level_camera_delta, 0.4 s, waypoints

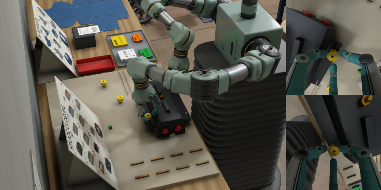R 115 1179 1549, -11 99 -3, -80 -7 60, 35, tips 0 -25 147, 22 13 146, -23 13 147. L -12 1178 1351, 11 99 3, -35 7 -94, 36, tips 0 26 146, 23 -13 146, -22 -13 147. Base. Camera 1291, -2 62 78, 100 2 0

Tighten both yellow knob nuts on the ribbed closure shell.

R499506499513381503490t500506500i496498500m504497500 L501507500488389497490t500495500i496502500m504502500 B500500500
